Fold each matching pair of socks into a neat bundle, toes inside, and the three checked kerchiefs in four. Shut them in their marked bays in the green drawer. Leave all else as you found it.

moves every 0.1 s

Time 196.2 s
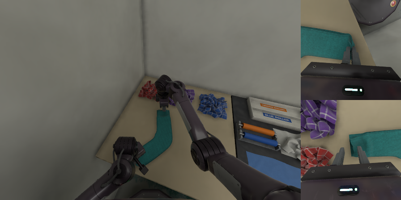C549 R523657372510599509497509400036e549608285 L483666296506600505421508440004e422624232 E500549

L500501499e495498522
L500500500500500500500
L500500500
hold
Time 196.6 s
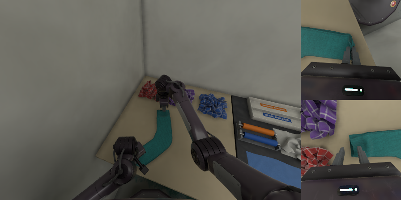C549 R523657372510599509497509400036e549608286 L483666296506600505421508440004e422624234 E500549

hold
hold
R504498496501500500500 L502492501498500496500
R507496493502500500500 L505484504496499492500
R509495491502500500500 L507480504496499490500
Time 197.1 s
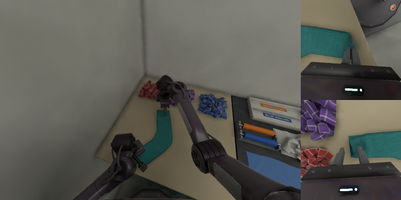C549 R525656371510599510497511401036e550610283 L484663297512599502422511439004e425625232 E500549

R511495491502500500500 L508480504497500491500
R512496490502500501500 L509482506499499493500
R512497489 L511484508502498495500
R513497489501500500500 L511484508504498496500
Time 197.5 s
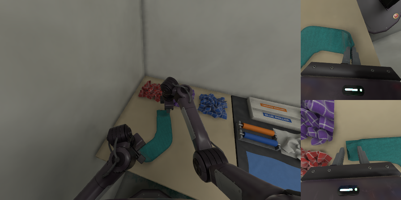C549 R529655367509599513497513401036e551614278 L488655300523597501424519437004e431627233 E500549

R513497489501500500500 L512484508504498496500
R512497488501500501500 L512484508504498496500
R512497488501500501500 L511485508504498496500
R513497489 L511489509504498498500
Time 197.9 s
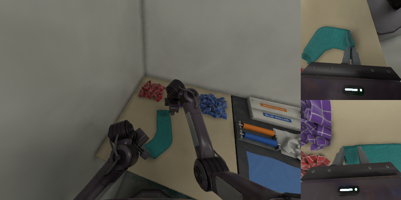C549 R535653362508599515497515401036e551618272 L493648304529595507427527437004e434627235 E500549

R514497489501499501500 L512492510503497500500
R514497488 L513494510502497501500
R514498488501500501500 L513494509502498501500
R514498488 L513494509502498501500
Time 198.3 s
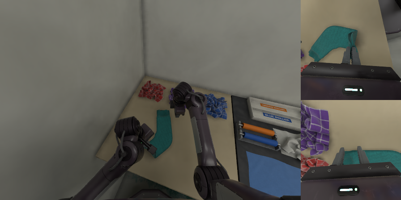C549 R541652357507598516497516401036e550621266 L499645309528595512430528435004e435627242 E500549

R513498488500500501500 L512494509502498501500
R507498493 L507496505501498501500
R502498497
R500499499
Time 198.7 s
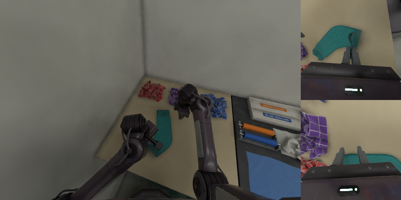C549 R544652354506598516497516401036e549622264 L502644311526596514431528433004e436627247 E500549

hold
L500499499
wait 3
R499499499
hold
hold
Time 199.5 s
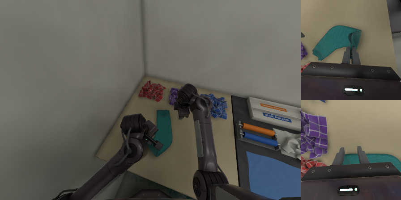C549 R544652354506599516497516401036e549622264 L502644311526596514431528433004e436627247 E500549

hold
L505503505501499503500
L511507511501498506500
R500500500 L513509513501497507500
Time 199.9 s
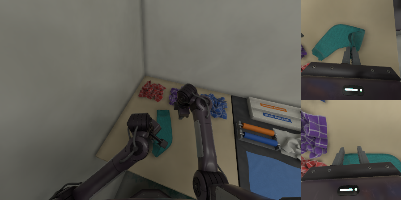C549 R544652355506599516497516401036e549622264 L505646315520597515431525432004e437626252 E500549

L513509513501497506500
L512508513501497506500
L511507511501497506500
L507504506
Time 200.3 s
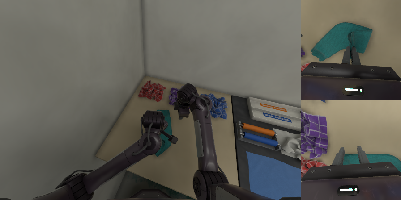C549 R544652355506599516497516401036e549622264 L510650320510598517432519429004e441624260 E500549

L502501501500500501500
hold
hold
hold
hold
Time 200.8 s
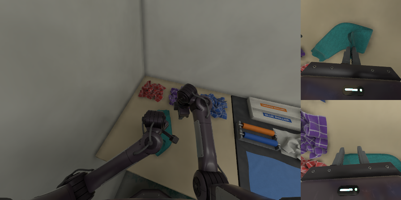C549 R544652355506599516497516401036e549622264 L510650320510598516431518430004e442623261 E500549

L504506503500499503500
L507513508499498507500
L509515510498498508500
L509515509498498507500
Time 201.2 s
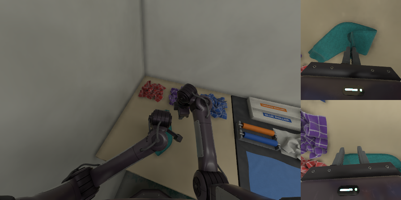C549 R544652355506599516497516401036e549622264 L513655323501599515432511428004e446622265 E500549

L508515508499498507500
L507513507499498507500
L504507504
L501502501500500501500
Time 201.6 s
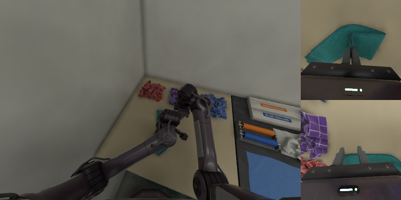C549 R544652354506599516497516401036e549622263 L516661326491599513433504426004e452620269 E500549

L499499499
hold
hold
hold
L499500500
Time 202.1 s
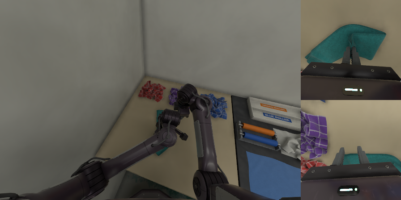C549 R544652354506599516497516401036e549622264 L516661326491599513433504426004e453620269 E500549

hold
hold
hold
L501500501500499500530
L503500504
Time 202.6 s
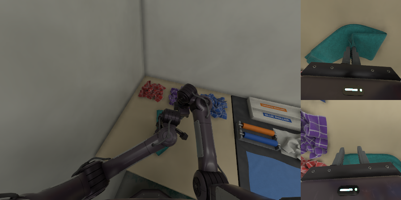C549 R544652355506599516497516401036e549622264 L516661327491599513433504426004e453619269 E500549

L504500505500500500500
L504500505
L504500505
L504499504
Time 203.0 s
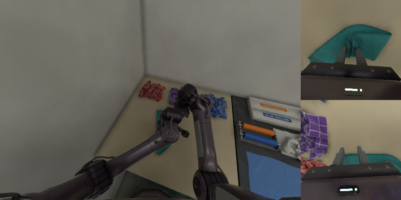C549 R544652354506599516497516401036e549622263 L519661330491599513433503426033e456619270 E500549

L503498504502500499500
L502498504503500498500
L502497504504500497500
L502497503504500497500
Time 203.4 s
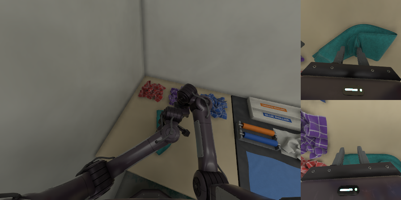C549 R544652354506599516497516401036e549622263 L520660332494598517433509426034e457619269 E500549

L500498502502500498500
hold
hold
hold
L497490498503501497500
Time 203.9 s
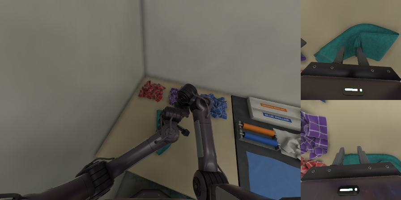C549 R544652354506599516497516401036e549622263 L520660333495598518433510426034e457619269 E500549

L494481498505501493500
L492478498506501492500
L490480497505501493500
L480485492503501494500
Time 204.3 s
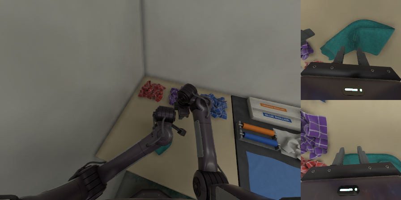C549 R544652354506599516497516401036e549622264 L517652332506596526434523429034e450621266 E500549

L469491487500501495500
L463494484499500496500
L462495483499500496500e476506478
L463495483499501496500
